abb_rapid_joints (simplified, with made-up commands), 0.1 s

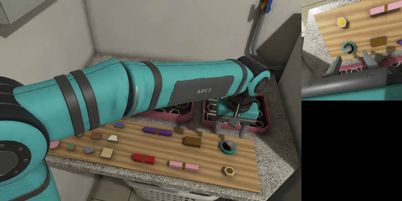R joints 52 0 108 0 72 -47, 422 -457 89, 0 0 -100, 9 100 0, 64. Camera -86 -274 678, 73 10 -68, 11 -99 -2
MoveAbsJ [51.8,0.0,108.3,0.4,71.5,-46.5], v10, fine, tool0;
g_MoveTo 63.9;

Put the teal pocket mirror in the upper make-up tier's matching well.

MoveAbsJ [52.7,1.4,109.9,-0.1,68.6,-46.9], v200, fine, tool0;
